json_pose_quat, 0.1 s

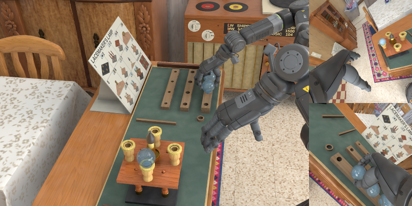R 308 -457 84, 0 0 -100, 100 0 0, 48, tips 15 14 125, 24 77 126, 6 77 126, -10 41 58, -21 40 53. L 378 244 433, 0 0 -100, -100 0 0, 96, tips 15 12 123, 21 -106 124, 4 -106 125, -13 -107 122, -28 -104 102. Base. Camera 545 818 994, 0 -79 -61, -100 4 -6
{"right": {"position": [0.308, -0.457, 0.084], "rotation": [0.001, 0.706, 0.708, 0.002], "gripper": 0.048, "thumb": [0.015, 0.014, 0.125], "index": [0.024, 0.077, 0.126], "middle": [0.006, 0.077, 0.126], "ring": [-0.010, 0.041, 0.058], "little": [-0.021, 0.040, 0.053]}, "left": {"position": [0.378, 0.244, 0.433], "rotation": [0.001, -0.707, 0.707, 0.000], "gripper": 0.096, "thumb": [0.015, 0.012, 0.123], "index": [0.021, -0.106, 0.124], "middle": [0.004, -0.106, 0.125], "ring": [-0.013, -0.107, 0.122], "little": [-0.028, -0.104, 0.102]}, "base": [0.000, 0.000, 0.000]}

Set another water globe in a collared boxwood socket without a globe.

{"right": {"position": [0.307, -0.455, 0.119], "gripper": 0.033, "thumb": [0.016, 0.026, 0.123], "index": [0.024, 0.071, 0.125], "middle": [0.006, 0.071, 0.124], "ring": [-0.010, 0.042, 0.056], "little": [-0.021, 0.041, 0.051]}, "left": {"rotation": [0.000, -0.707, 0.707, 0.000]}}
